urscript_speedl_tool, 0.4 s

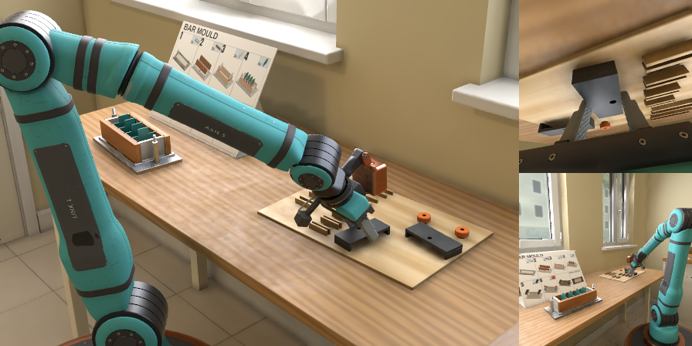R 189 751 1281, 45 83 32, -58 0 82, 45. Camera 1561, -1 43 90, 100 3 0

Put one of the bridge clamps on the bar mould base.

speedl(in_tool([-0.009, 0.000, -0.015, 0.00, 0.00, 0.00]), a=5)
rq_move(173)
